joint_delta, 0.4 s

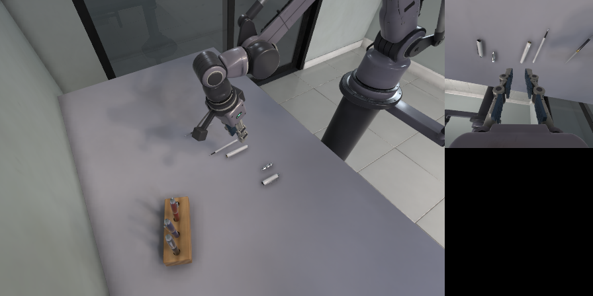R joints 7 38 132 -5 109 -23, 425 -75 119, -33 -4 -94, 25 -97 -4, 25. Camera 675 265 585, -32 -53 -78, -85 52 -1

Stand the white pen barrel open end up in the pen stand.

R530581505514527619500
